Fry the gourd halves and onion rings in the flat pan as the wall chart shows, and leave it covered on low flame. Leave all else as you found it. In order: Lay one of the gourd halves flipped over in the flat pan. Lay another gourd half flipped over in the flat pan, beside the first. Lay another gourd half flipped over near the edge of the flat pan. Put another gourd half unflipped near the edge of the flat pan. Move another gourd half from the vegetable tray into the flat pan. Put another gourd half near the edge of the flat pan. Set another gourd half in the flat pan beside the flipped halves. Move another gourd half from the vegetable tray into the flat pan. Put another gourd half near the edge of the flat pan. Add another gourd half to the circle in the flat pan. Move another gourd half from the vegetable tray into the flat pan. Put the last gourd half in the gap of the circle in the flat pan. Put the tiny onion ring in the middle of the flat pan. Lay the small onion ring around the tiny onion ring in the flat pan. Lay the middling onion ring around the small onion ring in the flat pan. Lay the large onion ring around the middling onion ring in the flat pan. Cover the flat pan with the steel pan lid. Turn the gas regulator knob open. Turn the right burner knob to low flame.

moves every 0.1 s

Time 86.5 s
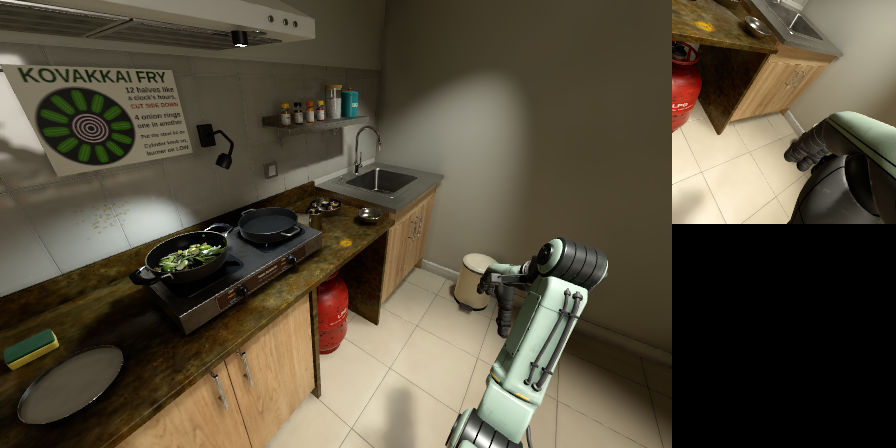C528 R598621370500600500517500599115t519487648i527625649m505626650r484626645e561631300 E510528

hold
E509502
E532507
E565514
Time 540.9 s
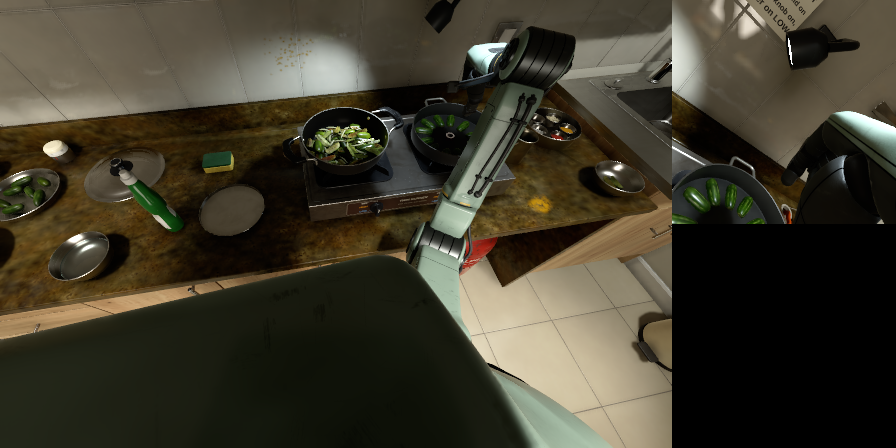C557 R579590398517592534506465593033t519520649i520592650m508552589r487549580e553620311 E576558

R494489490505500498500
R498498497
R500501500
hold
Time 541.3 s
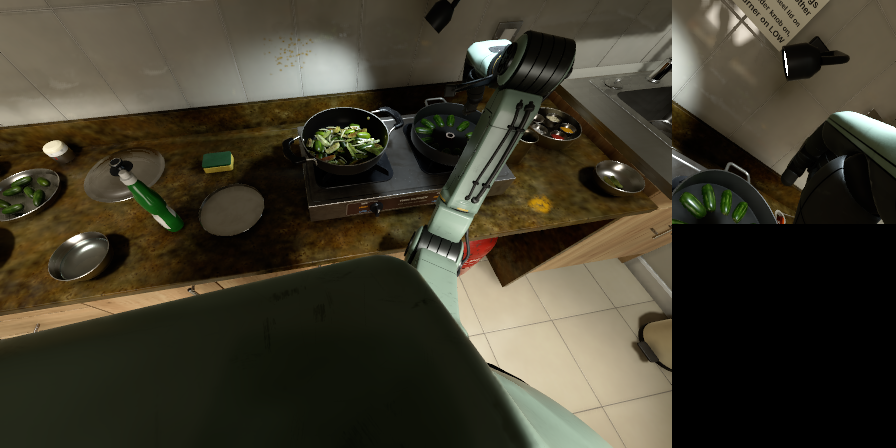C558 R578588396518591536506462592033t519520649i520592650m508552589r487549580e552622310 E576558

hold
B498500500
B495500500
B492500500
B488500499
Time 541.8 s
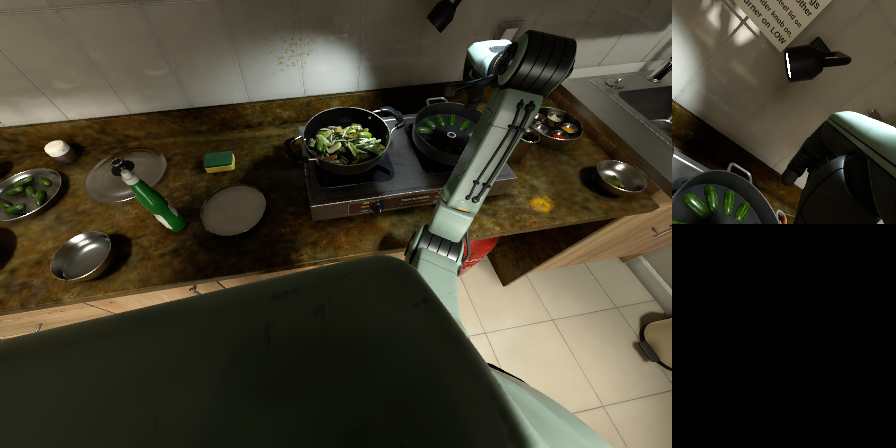C558 R578588396518591536506462592033t519520649i519592650m508552589r487549580e552621310 E576558

B485500499
B481500499
B478500499
B475500498
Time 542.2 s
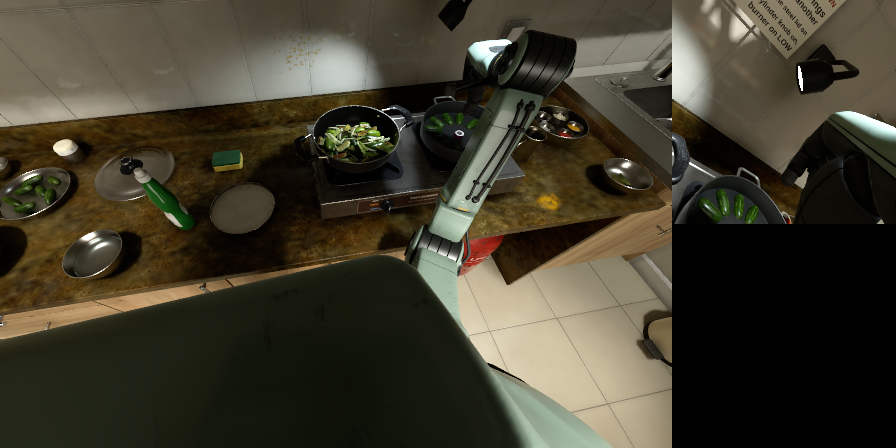C558 R578588396518591536506462592033t519520649i520592650m508552589r487549580e550621310 E576558

B473500498
B469500498
B466500498
B463500497
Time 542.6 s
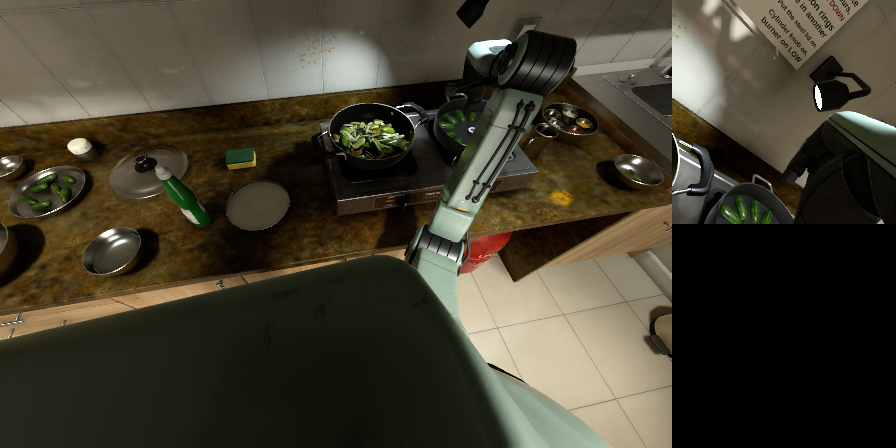C558 R578588396518591536506462592033t519520649i520592650m508552589r487549580e552621310 E576558

B461500497
B458500497
B455500497
B452500497
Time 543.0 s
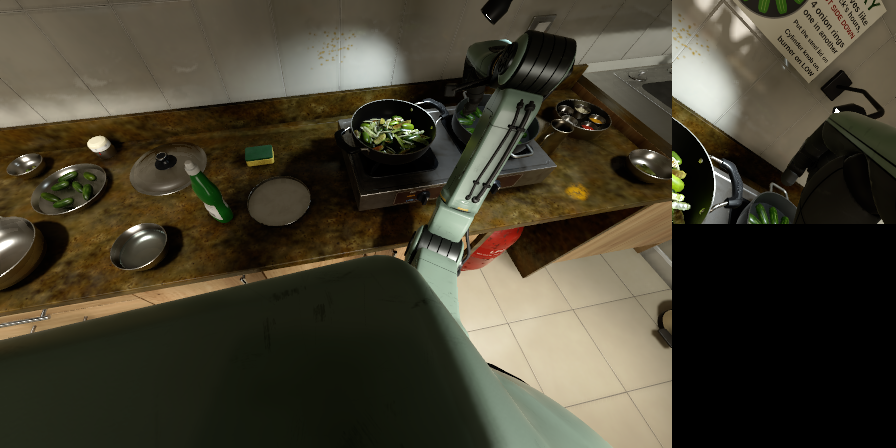C558 R578588396518591536506462592033t519520649i520592650m508552589r487549580e552621310 E576558

B450500497
B449500497
B446500496
B444500496
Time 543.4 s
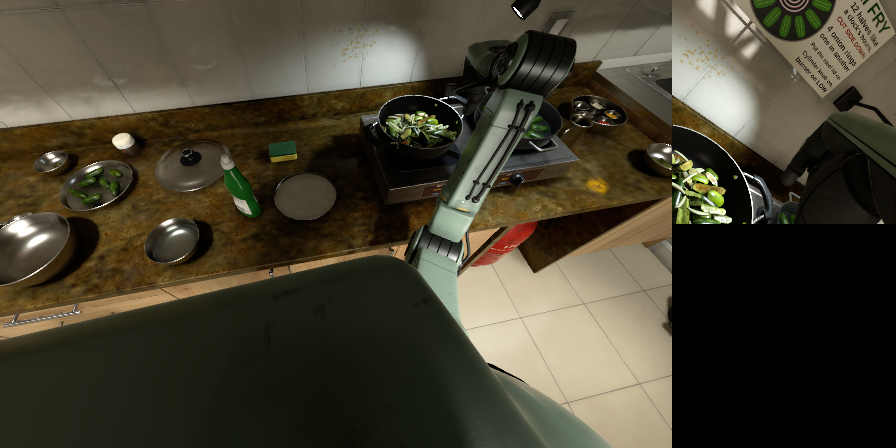C558 R578588396518591536506462592033t519520649i520592650m508552589r487549580e549621309 E576558

B442500496
B441500496
B439500496
B437500496
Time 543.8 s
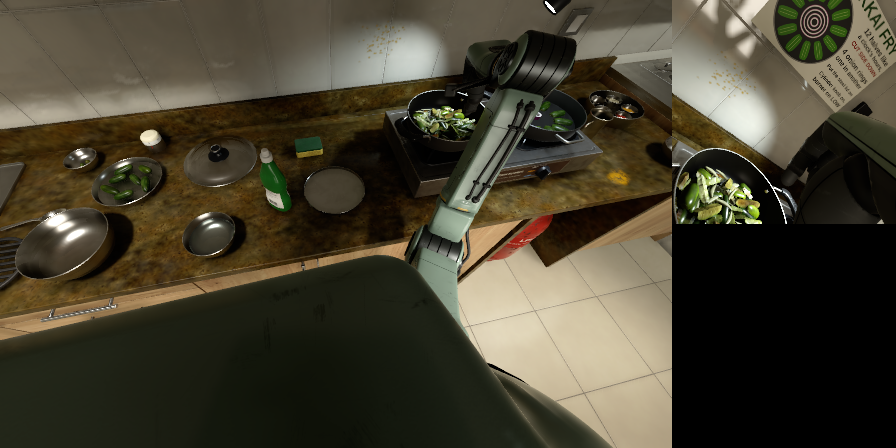C558 R578588396518591536506462592033t519520649i520592650m508552589r487549580e552621310 E576558

B436500496
B435500496
B435500496
B434501496
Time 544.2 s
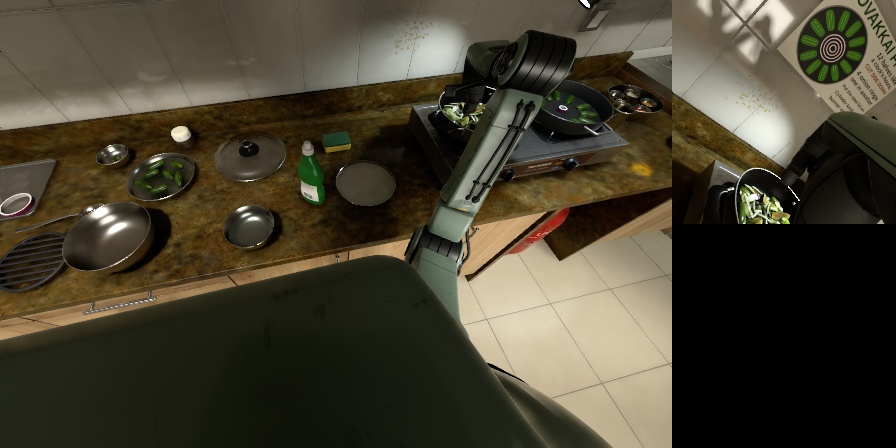C558 R578588396518591536506462592033t519520649i520592650m508552589r487549580e552621310 E576558

B433501495
B432500497
B432500498
B432500496
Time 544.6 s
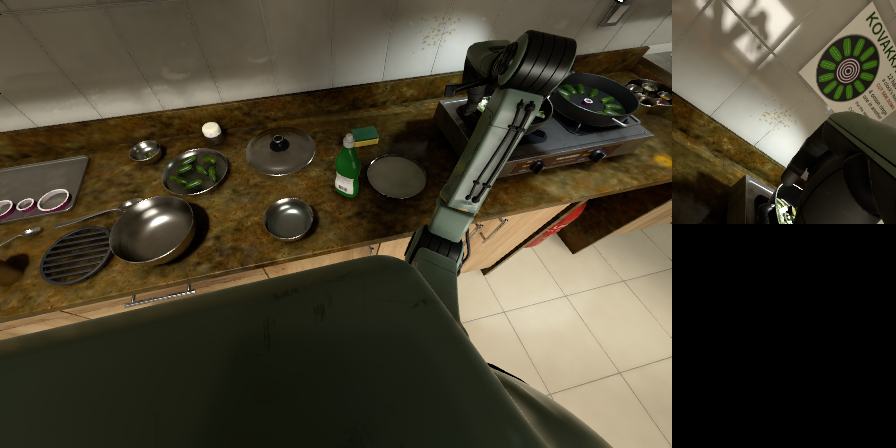C558 R578588396518591536506462592033t519520649i520592650m508552589r487549580e552621310 E576558

B433501495
B433500496
B433500497
B433500496
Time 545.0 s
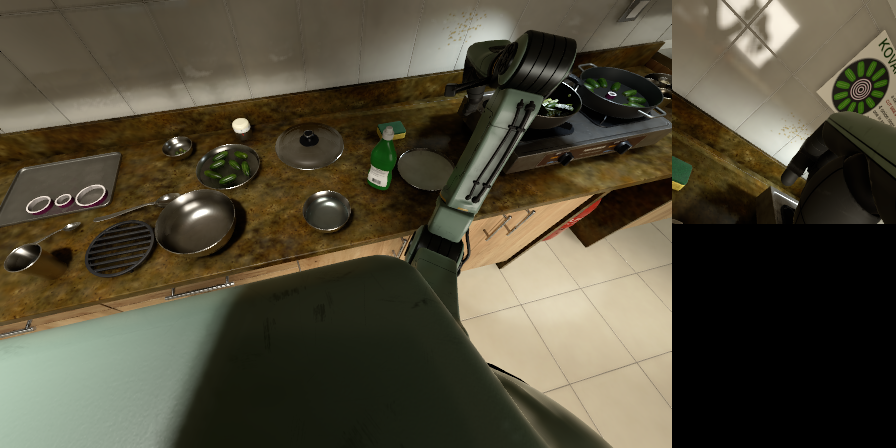C558 R578588396518591536506462592033t519520649i520592650m508552589r487549580e552621310 E576558

B434501495
B435500496
B436500498
B437500497
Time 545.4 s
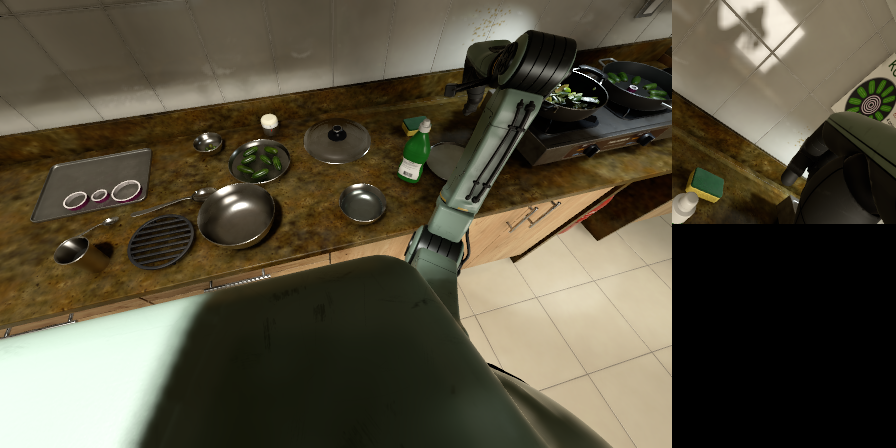C557 R578588396518591536506462592033t519520649i520592650m508552589r487549580e552621310 E576558

B439500496
B441500496
B442500496
B444501496
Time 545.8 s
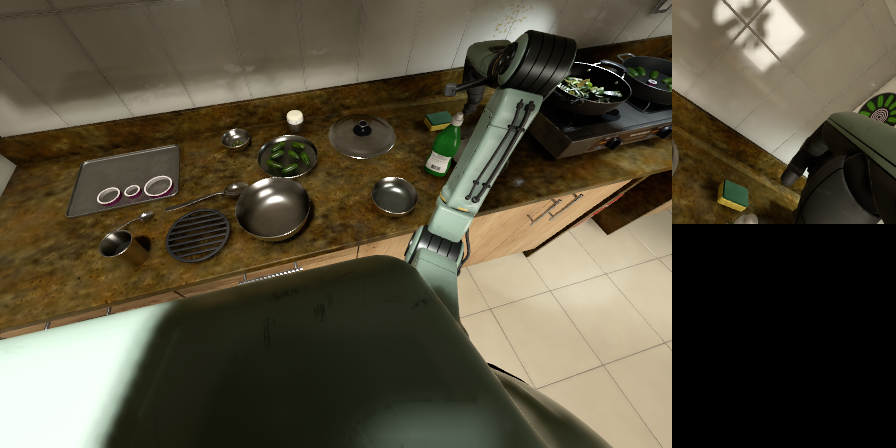C557 R578588396518591536506462592033t519520649i520592650m508552589r487549580e552621310 E576558

B445500496
B448500498
B450500498
B452500497
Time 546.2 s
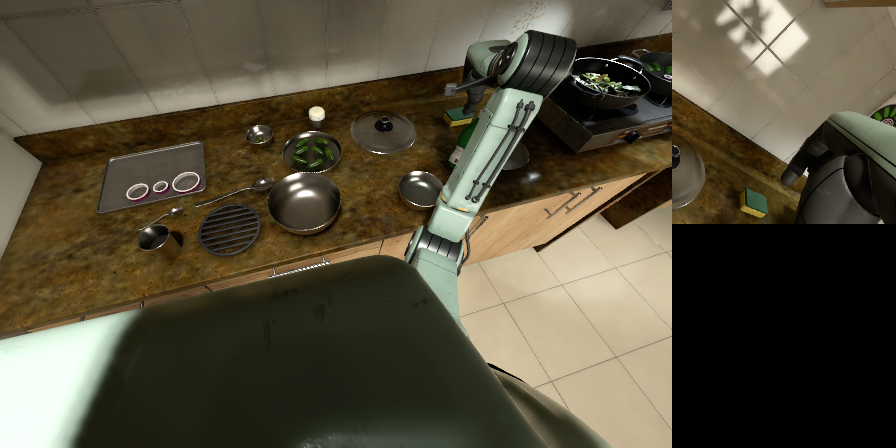C558 R578588396518591536506462592033t519520649i520592650m508552589r487549580e552621310 E576558

B455500497
B458500497
B460500497
B463500497
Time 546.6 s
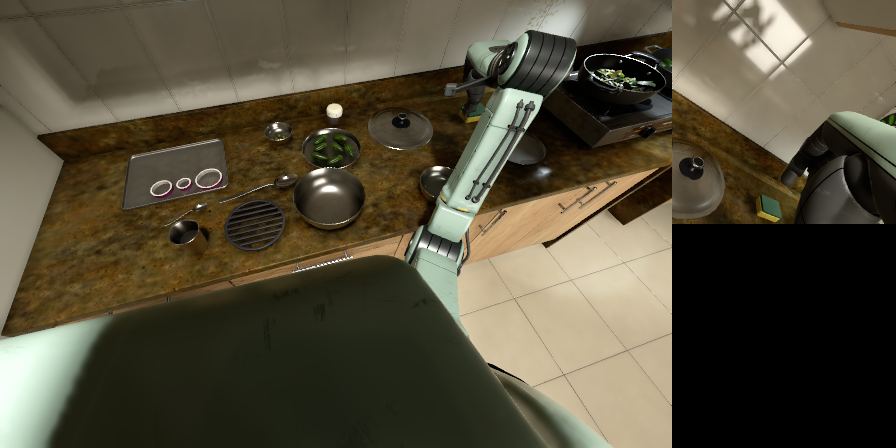C558 R578588396518591536506462592033t519520649i520592650m508552589r487549580e552621310 E576558

B465500498
B468500498
B472500498
B475500498
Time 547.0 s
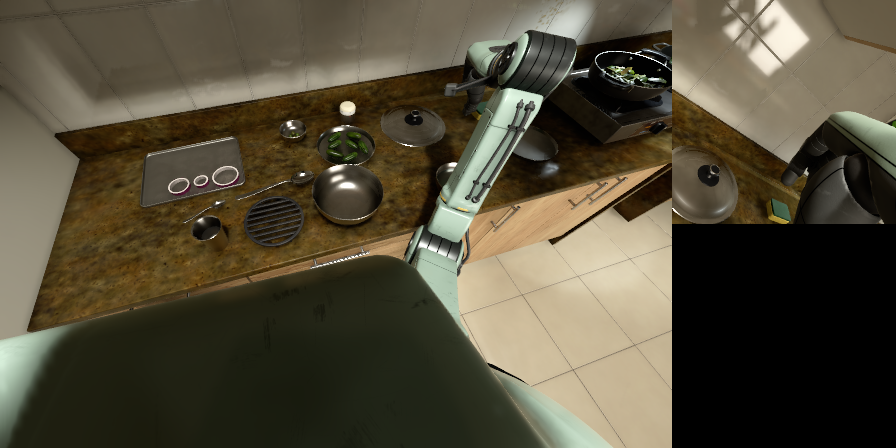C557 R579588396518591536506462592033t519520649i520592650m508552589r487549580e552621310 E576558

B478500499
B481500499
B485500499
B488500500
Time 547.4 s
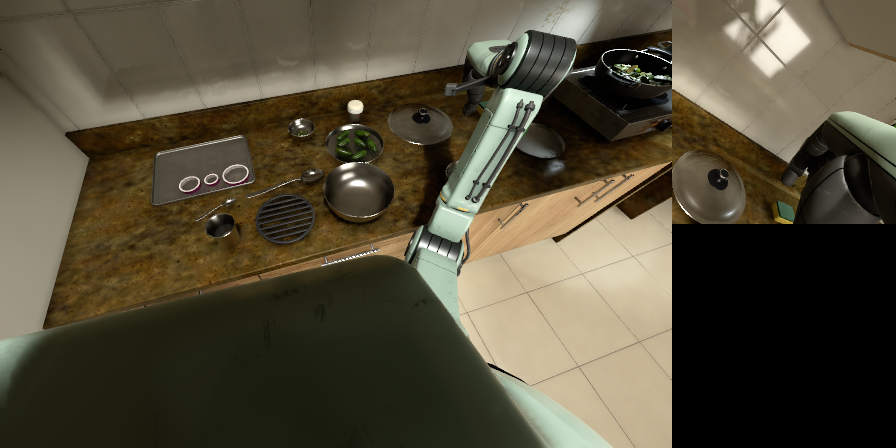C557 R579588396518591536506462592033t519520649i520592650m508552589r487549580e552621310 E576558

B491500500
B494500500
hold
hold
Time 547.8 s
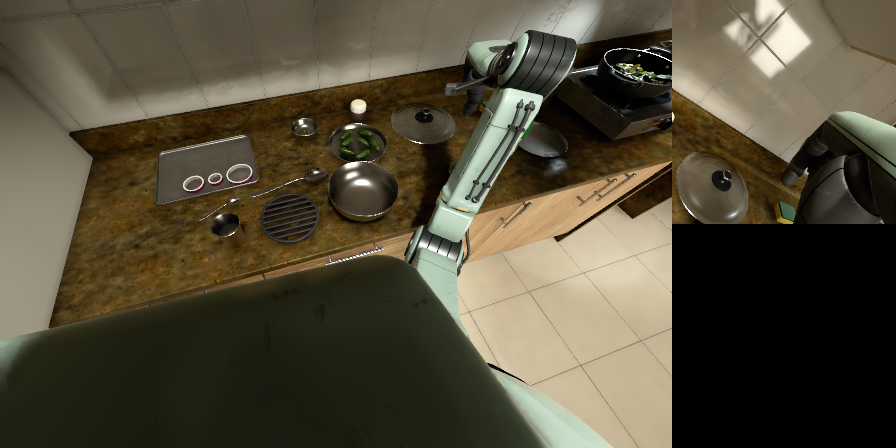C557 R579588396518591536506462592033t519520649i520592650m508552589r487549580e552621310 E576558

hold
R482506501499497500500
R461512503497494500500
R448516504496493500500
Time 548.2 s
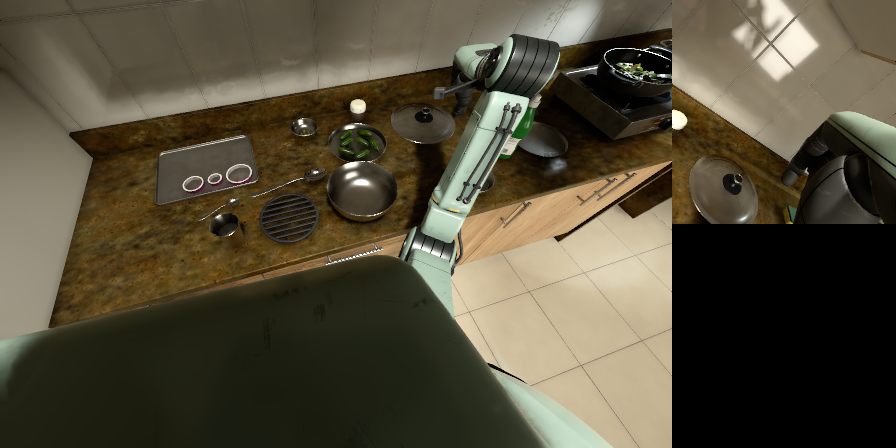C557 R570591397517592535502464593033t519520649i520592650m508552589r487549580e547623311 E576558

R443518505496492501500
R442520505495491501500
R443519504495491501500
R442520504495491501500
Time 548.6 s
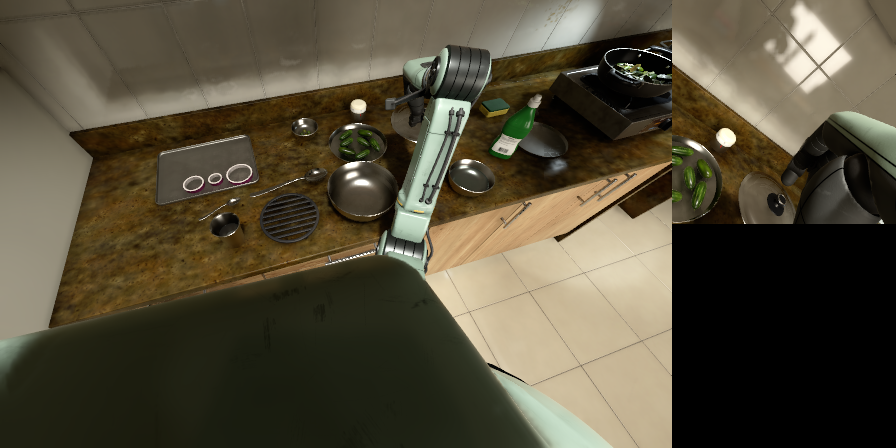C558 R545599399512595530490471595033t519520649i520592650m508552589r487549580e534628311 E576558

R441519504496491501500
R441519504496491501500
R442519504495491502500
R442519504495491502500
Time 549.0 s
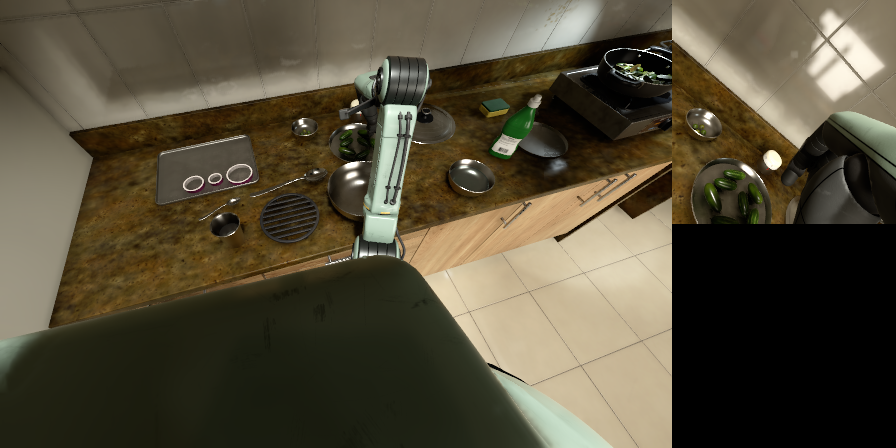C558 R519608400507597525478477595033t519520649i520592650m508552589r487549580e522631311 E576558

R441519504496491501500
R441520503496491500500
R441519503496491501500
R442519503496491501500
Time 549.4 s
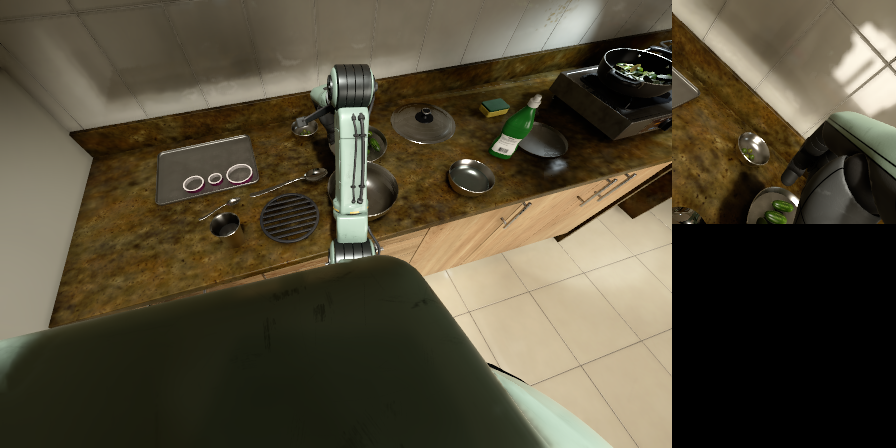C558 R492617402503598519465483592033t519520649i520592650m508552589r487549580e509632310 E576558

R442519503496491501500
R441519502496492500500
R441519502497492500500
R441519501497491501500
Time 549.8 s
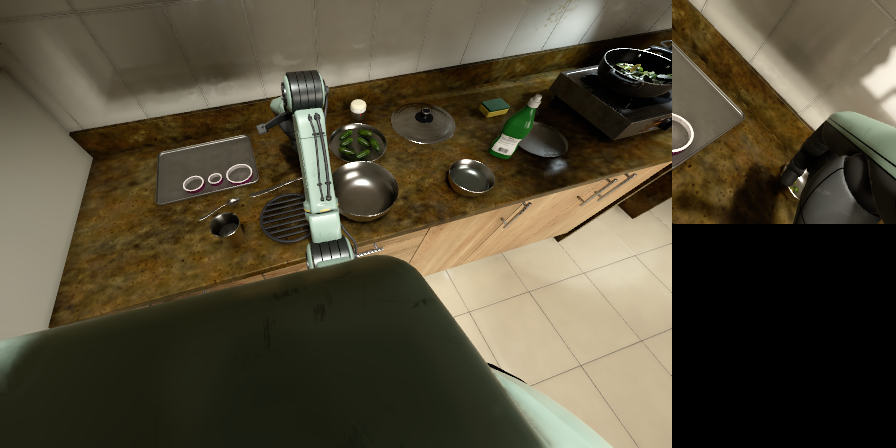C558 R466626403502599513453490588033t519520649i520592650m508552589r487549580e497630310 E576558

R441519501497491501500
R442519501497492501500
R442519501497492501500
R441520501497492500500
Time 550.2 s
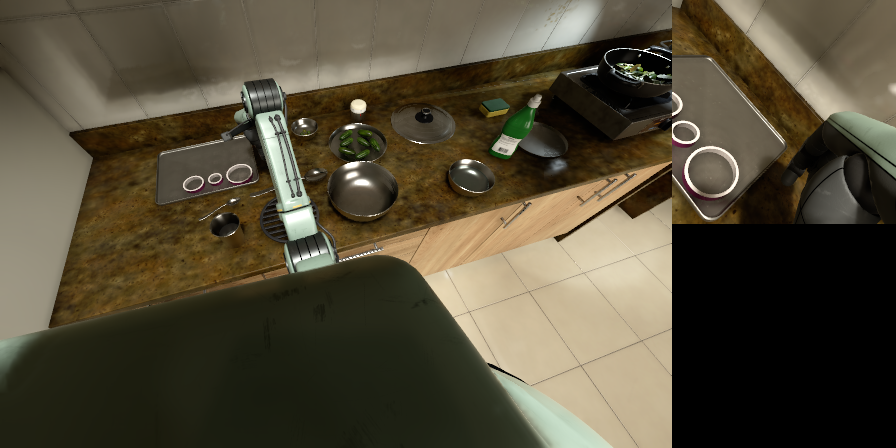C558 R440635403500600507442494581033t519520649i520592650m508552589r487549580e486627310 E576558

R441519501497492500500
R442519500497492501500
R444518500497492501500
R452515500498493501500
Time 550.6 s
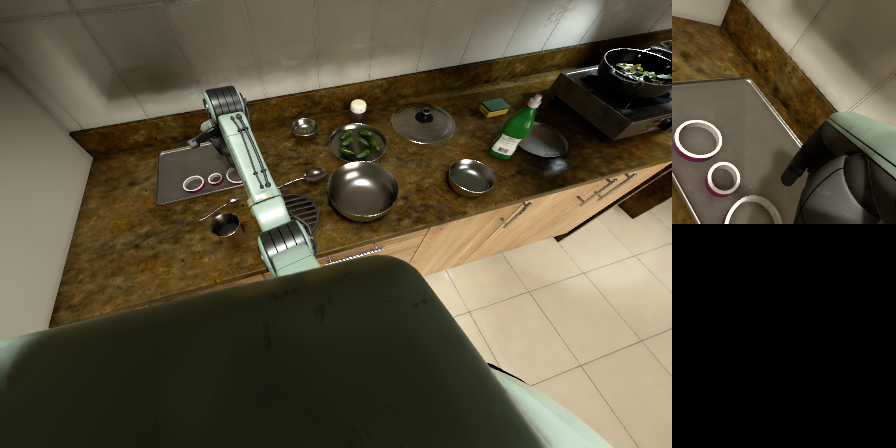C558 R414644402501600501433500574033t519520649i520592650m508552589r487549580e475618312 E576558

R462511500499495501500
R479505500
R495500501
hold
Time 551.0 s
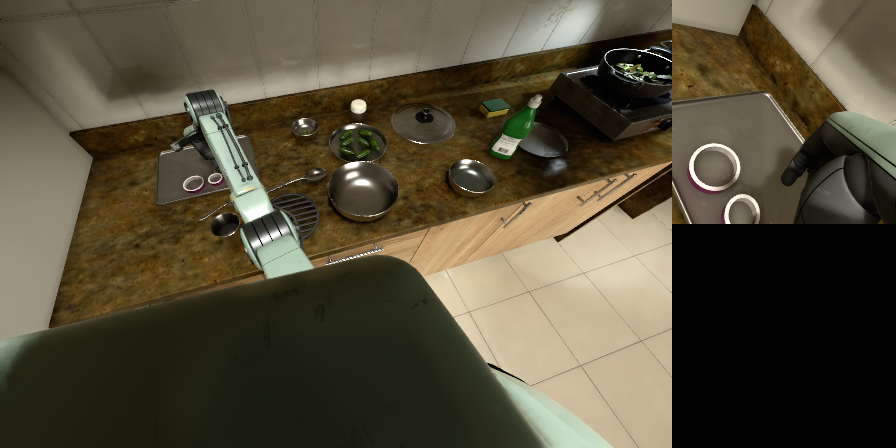C558 R404647402500600500429501571033t519520649i520593650m508552589r487549580e470613313 E576558

hold
hold
hold
R496515496
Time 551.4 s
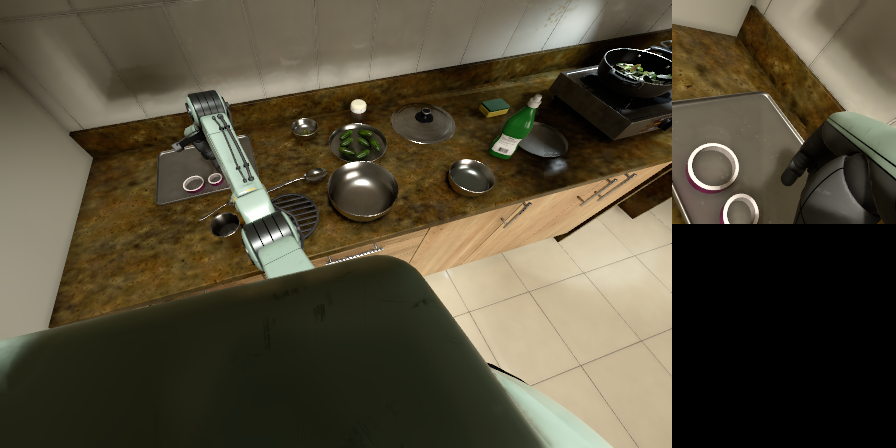C558 R404647402500600500429500571033t519520649i520592650m508552589r487549580e470613313 E576558

R492530492
R493531492
R496522496
R499516498
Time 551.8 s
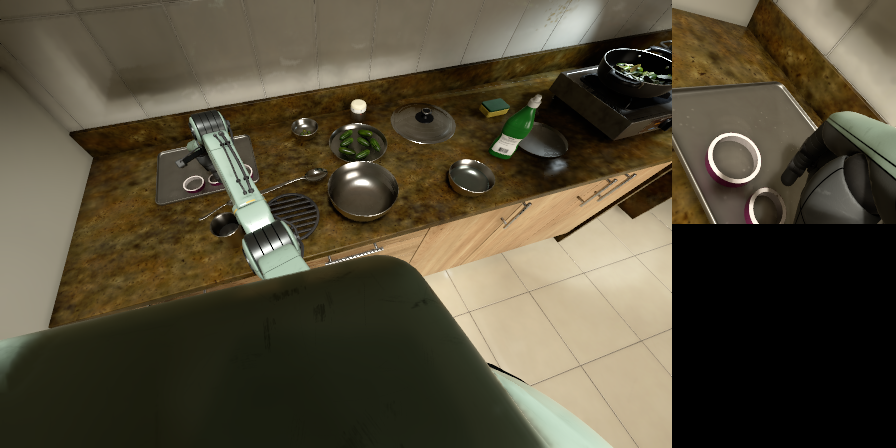C558 R401658400500600500429500571033t519520649i520593650m508552589r487549580e470618310 E576558

R500512500
R500506500
hold
hold
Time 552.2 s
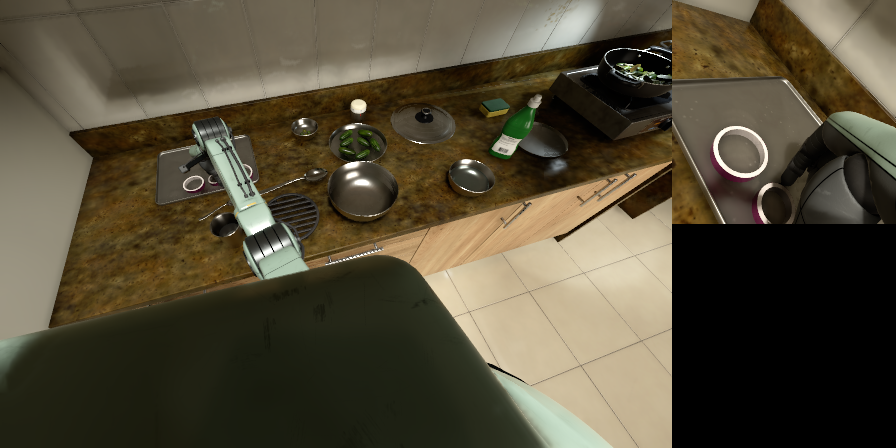C558 R401662400500600500429500571033t519520649i520593650m508552589r487549580e470618309 E576558

Rt501504500i500497500
Rt501505500i500495500
Rt500505500i500495500
Rt500504500i500495500
Rt500504500i500495500
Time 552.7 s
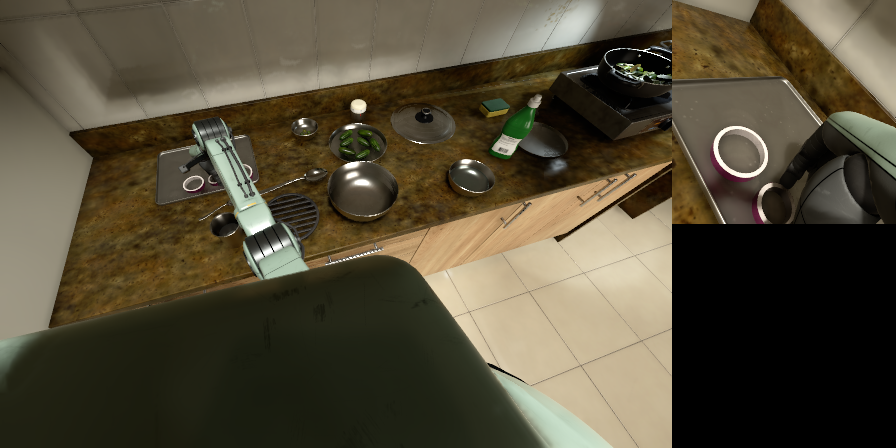C558 R401662400500600500429500571026t520525649i520587650m508552589r487549580e470618309 E576558

Rt500501500i500498500
Rt500504499i500495499m500500497r500500497
Rm500500496r500500496
R500498500t500506499i501494499
R500492500t500506499m500500496r500500497
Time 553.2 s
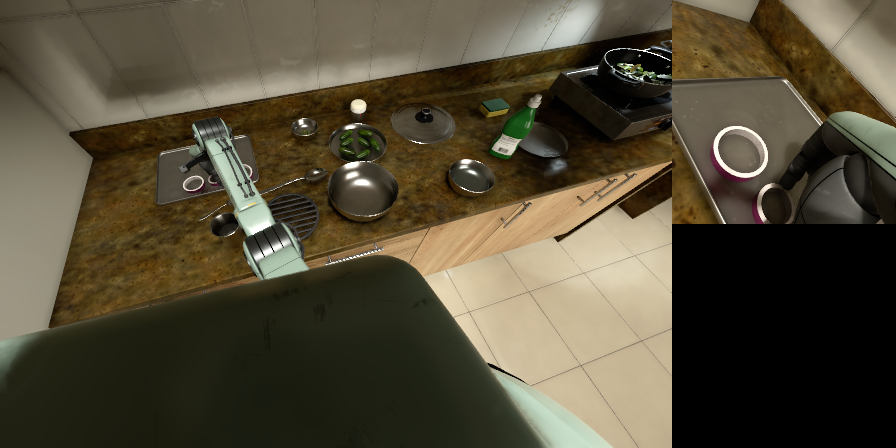C558 R401661400500600500429500571024t520526649i519586650m508552586r487549576e470618309 E576558

R500485500m500500496r500500497
R501480500m500500496r500500497
R506475499
R515468498501502500500m500501498r500501498
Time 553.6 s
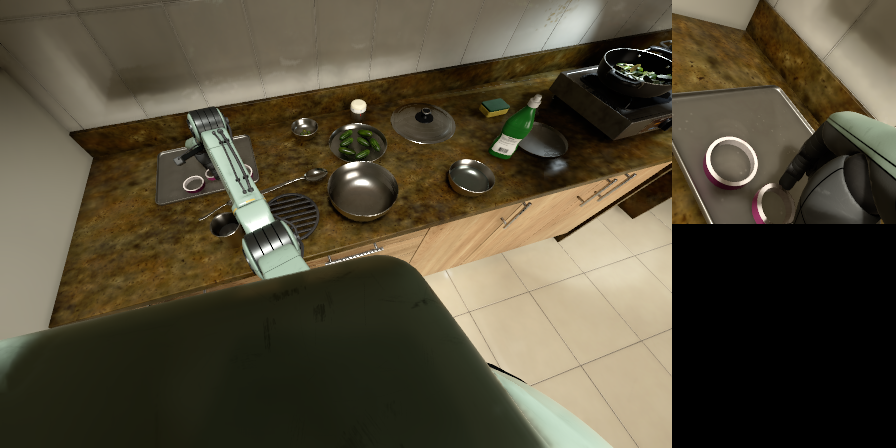C558 R402653399500600500429500571024t520526648i520586650m508552581r487549573e470617310 E576558

R528470496502505501500
R540477494502507501500
R547483493502507501500
R550484494503508501500
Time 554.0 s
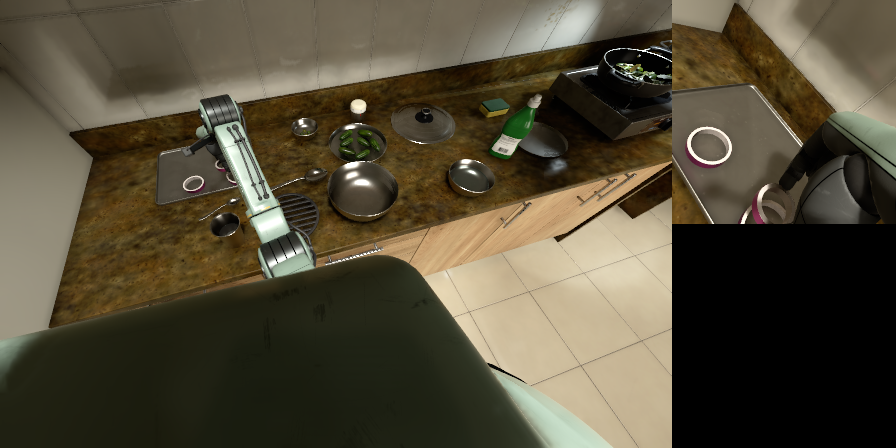C558 R418642398498600504436495577024t520526648i520586650m508553580r487550572e477625307 E576558

R550485493503508501500
R550484493503508501500
R551484493503509500500
R551484492503509500500
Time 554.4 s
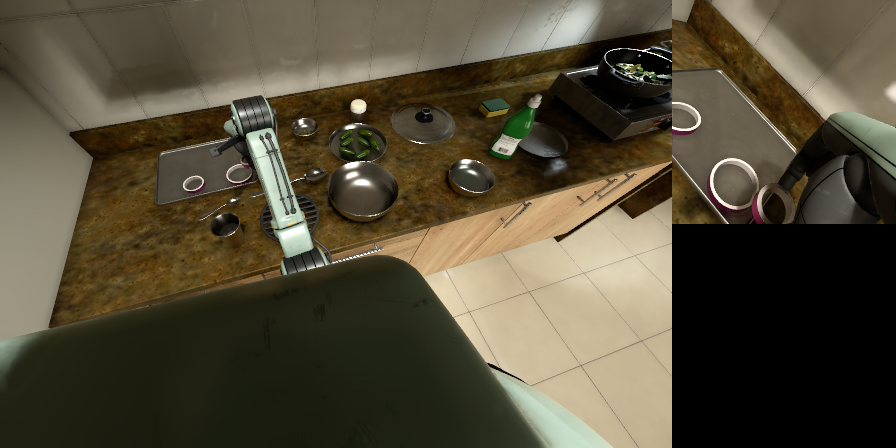C558 R440634395496599511447489584024t520526648i520586650m508553580r487550572e487634303 E576558

R550484492502508500500
R550484492502508500500
R550484492503508500500
R550484492503508500500
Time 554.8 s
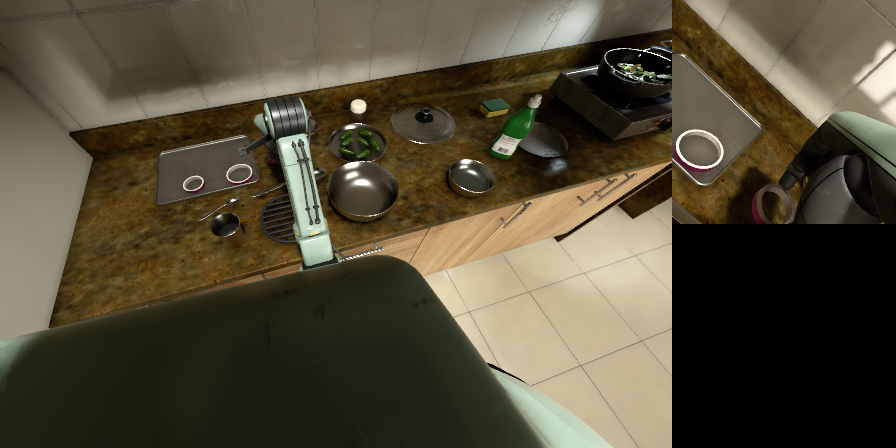C558 R461627391497599516457484589024t520526648i520586650m508553580r487550572e496638301 E576558

R550484492503509500500
R550484492503509500500
R550485492503509499500
R550484492504509499500
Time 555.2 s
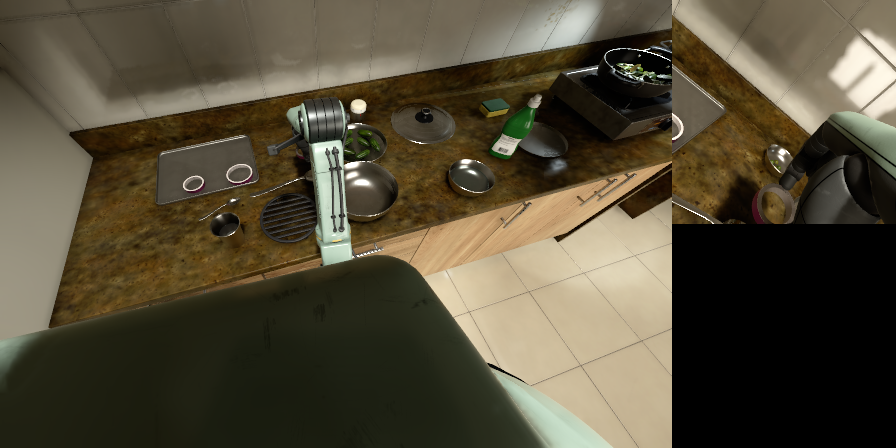C558 R483620388499597522470478593024t520526648i520586650m508553580r487550572e505641300 E576558

R550484491504508499500
R550484491503508499500
R550484491503509499500
R549484492504509499500
